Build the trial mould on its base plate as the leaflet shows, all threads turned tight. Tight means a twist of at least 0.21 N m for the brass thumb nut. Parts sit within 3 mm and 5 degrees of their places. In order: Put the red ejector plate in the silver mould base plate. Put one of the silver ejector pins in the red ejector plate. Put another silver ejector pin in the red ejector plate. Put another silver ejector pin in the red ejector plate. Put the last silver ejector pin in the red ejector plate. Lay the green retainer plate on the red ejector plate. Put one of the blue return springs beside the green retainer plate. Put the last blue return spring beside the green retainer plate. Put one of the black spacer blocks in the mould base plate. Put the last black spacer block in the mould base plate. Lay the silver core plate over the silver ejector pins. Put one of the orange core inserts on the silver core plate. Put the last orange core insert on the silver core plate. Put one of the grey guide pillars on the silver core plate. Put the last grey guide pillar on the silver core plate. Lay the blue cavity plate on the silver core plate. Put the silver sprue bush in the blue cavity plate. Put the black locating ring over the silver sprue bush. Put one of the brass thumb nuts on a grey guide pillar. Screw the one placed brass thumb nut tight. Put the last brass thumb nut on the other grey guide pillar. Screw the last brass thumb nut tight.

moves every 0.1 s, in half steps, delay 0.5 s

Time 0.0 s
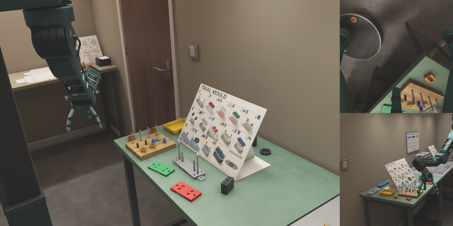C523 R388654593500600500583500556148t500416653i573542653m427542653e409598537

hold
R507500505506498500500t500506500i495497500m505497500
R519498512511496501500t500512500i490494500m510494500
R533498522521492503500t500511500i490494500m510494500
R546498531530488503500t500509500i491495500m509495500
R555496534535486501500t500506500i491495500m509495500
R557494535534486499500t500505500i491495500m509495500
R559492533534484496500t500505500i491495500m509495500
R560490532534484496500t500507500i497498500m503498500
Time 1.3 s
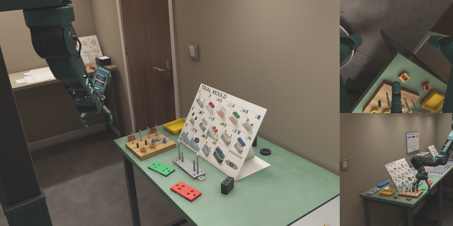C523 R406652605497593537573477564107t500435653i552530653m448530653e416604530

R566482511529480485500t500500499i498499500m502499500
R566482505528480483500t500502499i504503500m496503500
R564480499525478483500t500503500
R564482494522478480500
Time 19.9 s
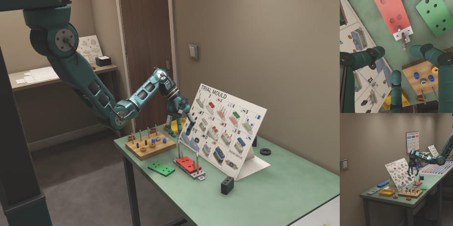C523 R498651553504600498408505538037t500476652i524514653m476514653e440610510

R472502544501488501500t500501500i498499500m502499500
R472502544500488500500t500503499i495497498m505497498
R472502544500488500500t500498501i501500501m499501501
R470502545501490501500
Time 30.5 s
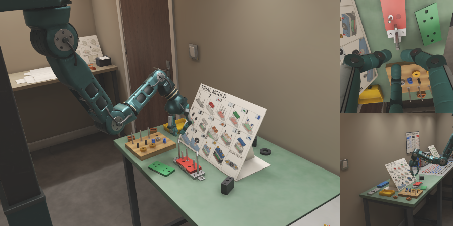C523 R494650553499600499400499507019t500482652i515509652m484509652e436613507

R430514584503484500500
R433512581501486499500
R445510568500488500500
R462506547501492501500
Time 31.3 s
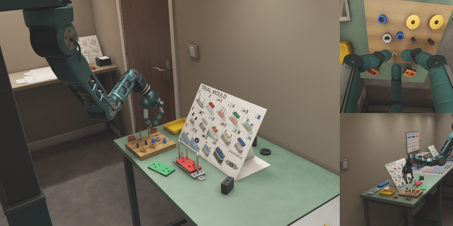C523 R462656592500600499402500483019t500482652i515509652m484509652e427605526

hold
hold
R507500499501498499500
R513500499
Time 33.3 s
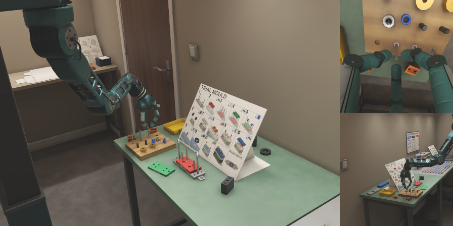C523 R461663595500600500402500480019t500482652i515509652m484509652e427604528

Rt500504500i496498500m504498500
Ri496498500m504498500
Rt500504500i496497500m504497500
Rt500504501i495497500m505497500
Rt500504501
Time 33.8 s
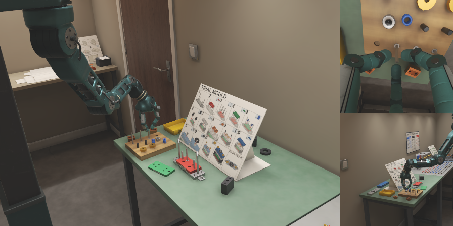C523 R461665596500600500402500480019t500482652i515509652m485509652e427604528

Rt500505500i495497500m505497500
Rt500506500i495497500m505497500
Rt500504498i496497497m504497497
Rt500507495i490495493m510494493
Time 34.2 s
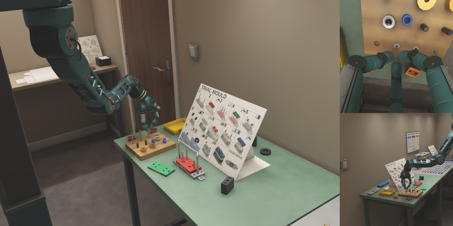C523 R461665595500600500402500480008t500487652i510506653m489506653e427604528

Rt500511493i486492489m515492489
hold
Ri487493491m513492491
R500494500i487493492
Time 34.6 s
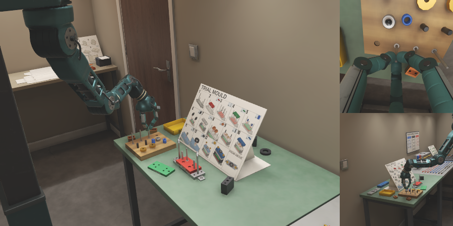C523 R461664595500600500402500480002t500490654i508505654m492505654e427604528

R500488500
R500484500
R500480500
R500482500
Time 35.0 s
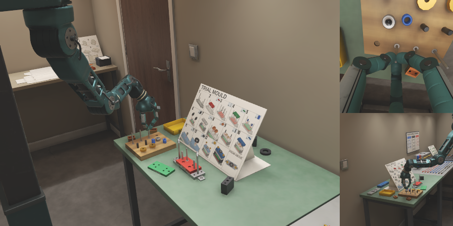C523 R461665595500600500402500480001t500491652i507504652m493504652e427604528

R500486500
hold
hold
hold
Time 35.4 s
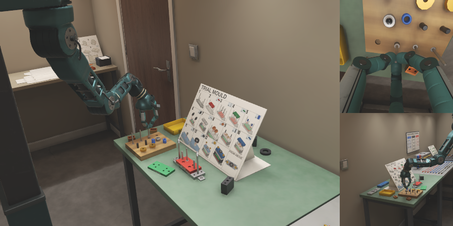C523 R461661596500600501402500480001t500491652i507504652m493504652e427604528

R503484489501502499500
R509470474503504497500
R518474442510512494500
R525484414515518490500
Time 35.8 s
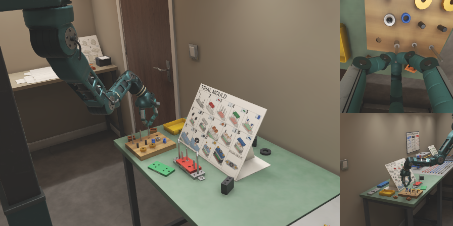C523 R461660595500600500402500480001t500491652i507504652m493504652e427604528

R529488397518522487500
R530490396518522487500
R533492399518522490500
R535492404516522491500
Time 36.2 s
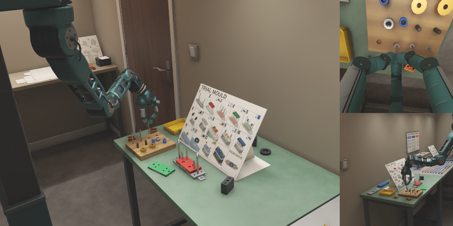C523 R463655590503600504401504484001t500491652i507504652m493504652e426608521

R544496408510522496500
R553502415504520502500
R564508424497520505500
R572512431492522509500
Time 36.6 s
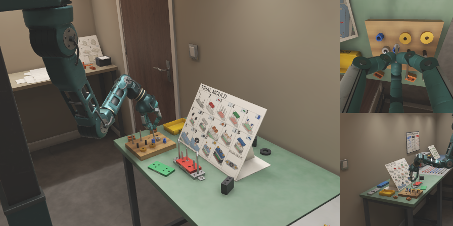C523 R471653565514597518401514504001t500491652i507504652m493504652e422618499

R578514434488522513500
R582516435485522513500
R580518440484520512500
R574518442484520512500
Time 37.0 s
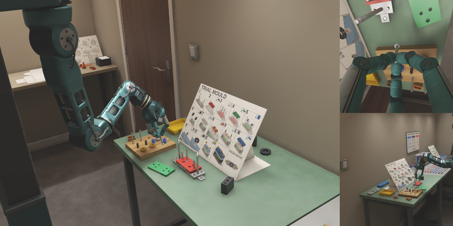C523 R481653549516597519402513518001t500491652i507504652m493504652e421620489

R558520454487516509500
R539522468491510505500
R519520483
R506514495499502499500
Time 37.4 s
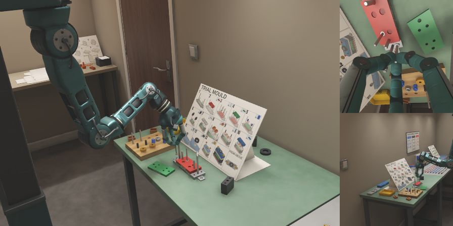C523 R498657534508599507406505532001t500491652i507504652m493504652e430618493

hold
hold
hold
hold
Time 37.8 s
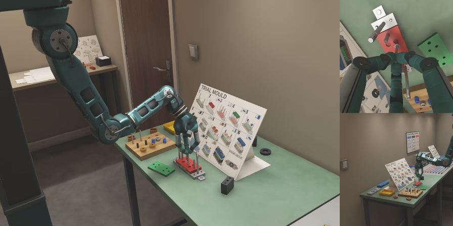C523 R507661526503600500408502540001t500491652i507504652m493504652e437616495

R500502500
R501502499
R500504497
R499506499
R500508500
R501508501
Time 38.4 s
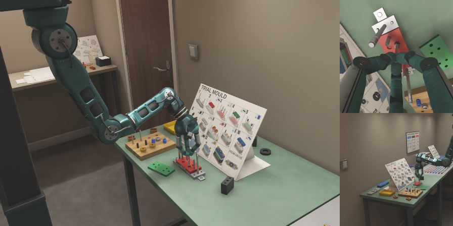C523 R507662526504600500408503540001t500491652i507504652m493504652e436616495

R500508500
R500508500
R500506500
hold
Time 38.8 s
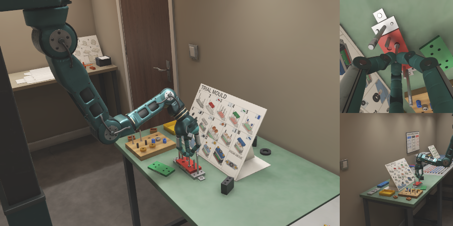C523 R507664526503600500408503540001t500491652i507504652m493504652e436616495

hold
Rt500508496i491494495m510495495
Rt500503498i497498498m503498498
Rt500499500i501500500m499500500
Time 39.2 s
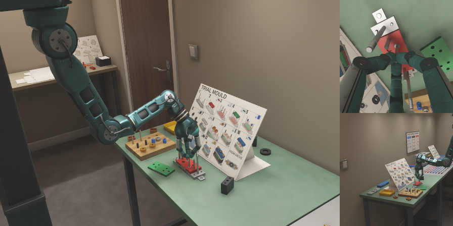C523 R507665526504600500408503540001t500491652i507504652m493504652e436616495

Rt500499500
Rt500498500i501501500m499501500
Rt500498500i502501500m498501500
Rt500496500i503502500m497502500
Rt500497500
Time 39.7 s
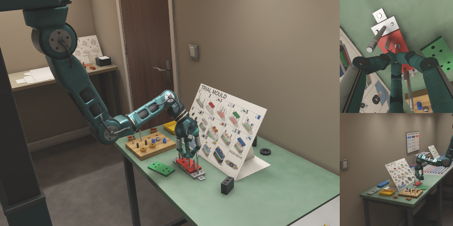C523 R507665526504600500408504540003t500490652i508505652m492505652e436616495

Ri502501500
Ri502501500
R500498500m499501500
R496486501500498500500
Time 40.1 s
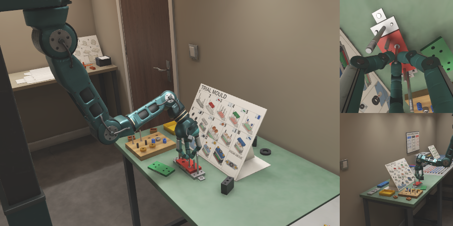C523 R507665526504600500408503540008t500487652i510506652m490506652e436616495

R484472506500494500500t500497500i503502500m497502500
R458468519500484503500
R430472533498474504500
R414480545498470504500
R415488555501472504500
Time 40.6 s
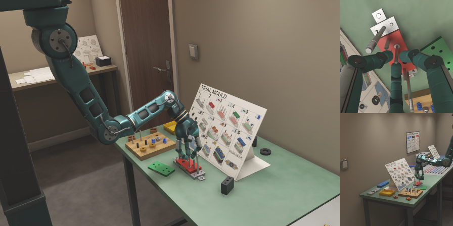C523 R507665526504600500408503540013t500485652i513507652m488507652e436616495

R421492565501480504500
R428494575500488503500
R434498585500494503500
R439500591
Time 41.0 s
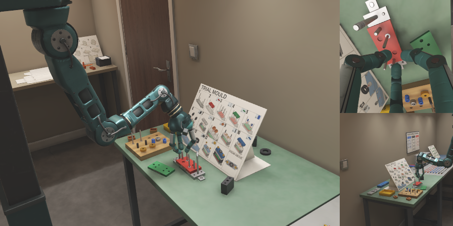C523 R496658531502600500404502527018t500482652i515509652m485509652e429618493

R439500594
R439498594
R441498593501502501500
R442498594
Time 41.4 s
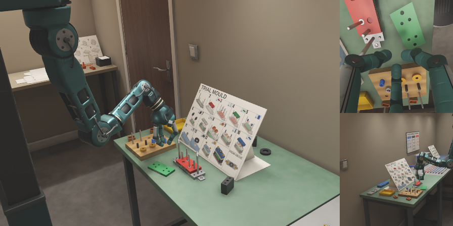C523 R479657546501600500401501514019t500482652i515509652m485509652e426618498

R444500590
R447500585500502500500
R459500563
R475498538
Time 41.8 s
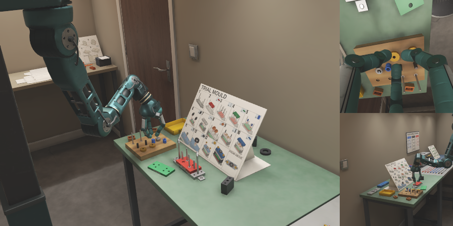C523 R465657569500600500401500514019t500482652i515509652m485509652e426613511

R489498518
hold
R501500499
hold
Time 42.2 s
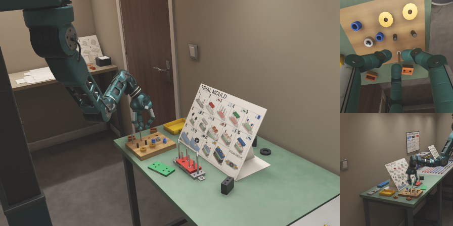C523 R454657586500600499401500515019t500482652i515509652m485509652e424606526

R500502500
R500508500
R500516500
R501522499
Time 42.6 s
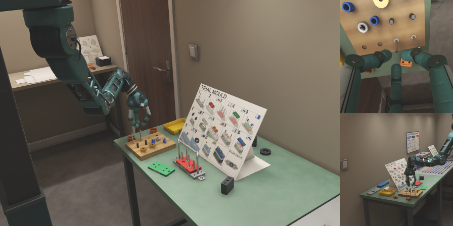C523 R452656589500600500401500515019t500482652i515509652m485509652e423605528

R501526499
R500524500
R500520500
R500514500
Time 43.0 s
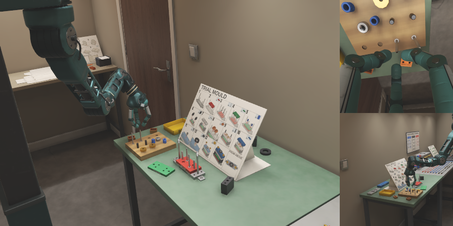C523 R452658590500600500401500515019t500482652i515509652m485509652e423605527

R500510500
hold
hold
Rt500503500i498499500m502499500
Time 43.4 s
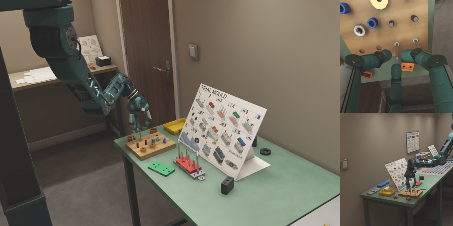C523 R452663589500600500401500515019t500482652i515509652m485509652e423605527

Rt500505500i496498500m504498500
Rt500505500
Rt500505500i496498500m504498500
Rt500505500i496498500m504497500
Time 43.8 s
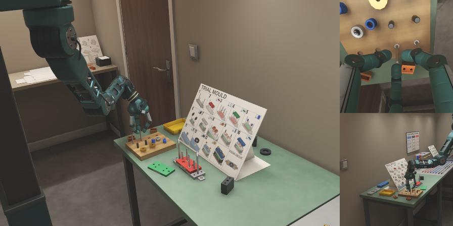C523 R452665589500600500401500515019t500482652i515509652m485509652e423605527

Rt500505500i496498500m504497500
Rt500505500i496498500m505497500
Rt500501499i499499499m501499499
Rt500504497i494496496m506496496
Rt500508495i489494493m511494492
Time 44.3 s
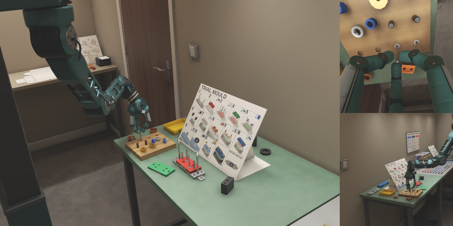C523 R452665590500600500401500515008t500489653i511507652m489506653e423605527

Rt500511494i486492491m514492491
R500496500t500510495
R499490499
R499482499
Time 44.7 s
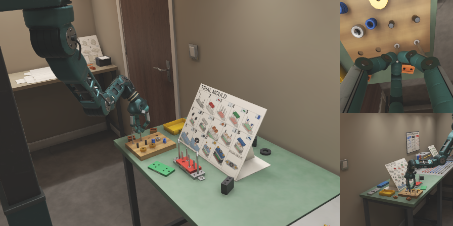C523 R452665589500600500401500515003t500491652i509505652m491505653e423605527

R500480500
R500482500
R500486500
hold
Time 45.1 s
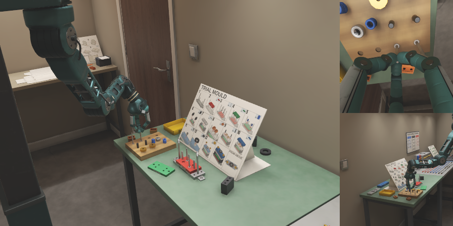C523 R452664590500600500401500515001t500493652i509505652m492504652e423605527

hold
hold
R509482492
R521464479501504501500
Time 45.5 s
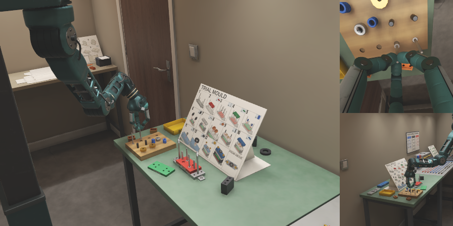C523 R452660589500600500401500515001t500493652i509505652m492504652e423605527

R542462454501510501500
R562466434500516500500
R574466424500518500500
R575466422500518500500
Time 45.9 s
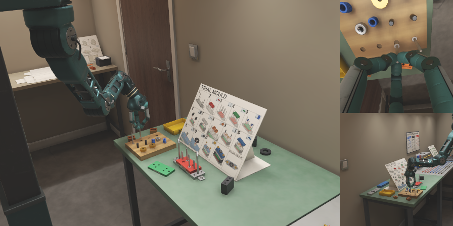C523 R452659589500600500401500515001t500493652i509505652m492504652e423605527

R573468422497518500500
R571470423497518500500
R572468425500518500500
R574468424500520500500
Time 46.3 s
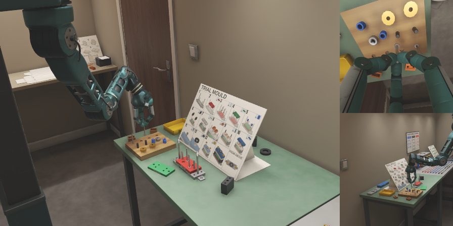C523 R465650576499600501403499525001t500493652i509505652m492504652e428609519

R574468424499520499500
R572470425497518500500
R566478430499516501500
R557492441500514500500
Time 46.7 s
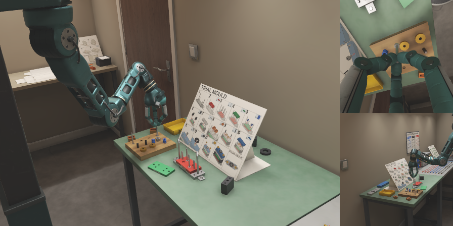C523 R481643559499600501408499538001t500493652i509505652m492504652e434611513

R541518458499510499500
R526542475499506499500
R511564488
R500576497m513494492
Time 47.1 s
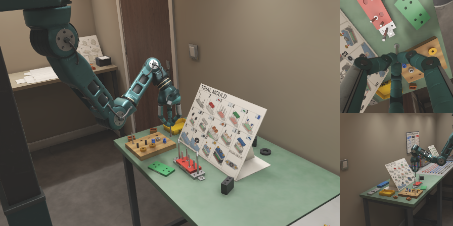C523 R496637543498600501414498551001t500493652i509505652m492504652e442610509

R499578501m513494492
R499572501m513494492
R500554500m513494492
R500534500i486493492m513494492
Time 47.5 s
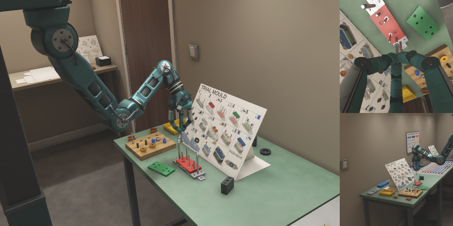C523 R502643536499600501417498555001t500493652i509505652m492504652e443612504

R500516500i486493492m513494492
Ri486493492m513494492
R499500501i486493492m514494492
Ri486493492m514494492
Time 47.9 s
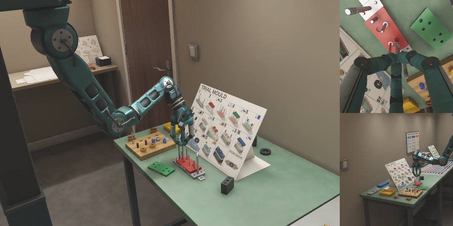C523 R502659536499600500417499555001t500493652i509505652m492504652e440613502

R500500500i486493492m514494492
R500500497m514494492
R500502497m514494492
R499506499t500508495m514494492
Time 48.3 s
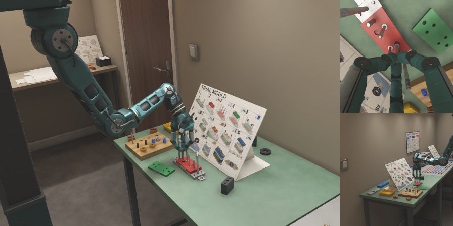C523 R502662536499600501416499555001t500493652i509505652m492504652e439614502

R500508500m514494492
R500508500497500500500i486493491m514494492
R500510500i486493492m514494492
R500512500500500500500t500508496i487493492m514494492
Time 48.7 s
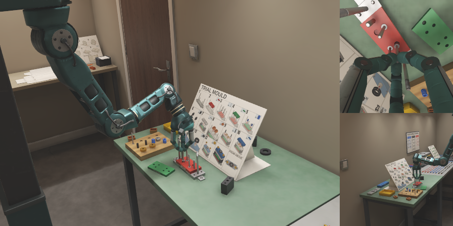C523 R502663536499600501416499555001t500493652i509505652m492504652e439614501

R500514500i487493492m513495492
R501500501i487493492m513495492
R500498500i486493492m513495493
Ri486493492m514495493
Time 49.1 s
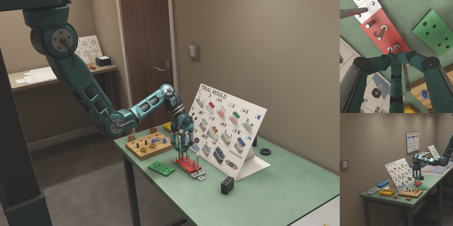C523 R502664536499600500416500555000t500493651i508505651m492504652e439613502

Ri486493492m514495493
Ri486493491m514495492
Ri486493491m514495492
Ri486493491m514495492
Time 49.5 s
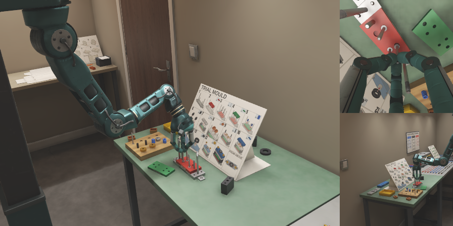C523 R502664536499600500416499555001t500493651i509505652m492504651e439614502

R500498500i486493491m514495492
R500496500i486493492m514495492
R500492500i486493492m514495492
R500492500i486493491m514495492
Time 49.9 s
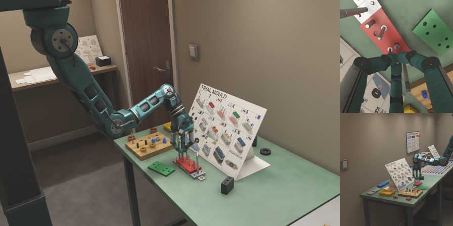C523 R502664536499600500416499555001t500493651i509505652m492504652e439614502

Ri486493491m514495492
R500498500i485493491m514495492
Ri486493491m514495492
Ri486493491m514495492
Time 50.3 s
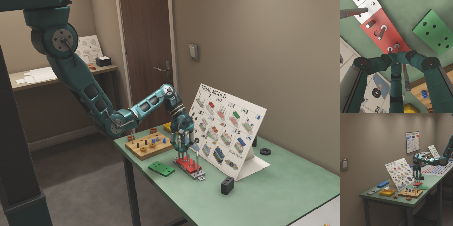C523 R502663536499600500416499555001t500493651i509505652m492504652e439614502

Ri486493491m514495492
Ri486493491m514495492
R500502497i486493491m514495492
R500506497i486493491m514495492
R500508500i486493491m514495492
R500508500i486493491m514495492
R500508500i486493491m514495492
R500508500i486493491m514495492
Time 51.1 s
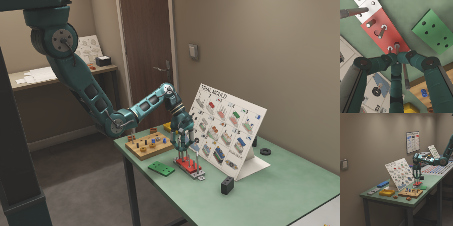C523 R502662536499600500416499555001t500493651i509505652m492504652e439614501

R500508500i486493491m514495492
Ri486493491m514495492
Ri486493492m514495492
Ri486493492m514495492
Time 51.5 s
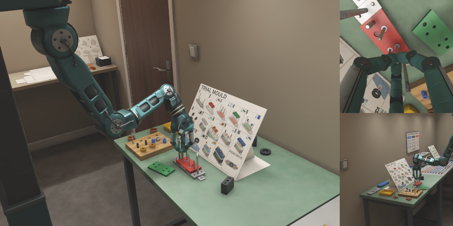C523 R502664536499600500416499555001t500493651i509505652m492504652e439614501

Ri486493491m514495492
Rt500506497i488495493m512496494
Rt500502499i495498498m505499498
Rt500499500i501500500m499500500
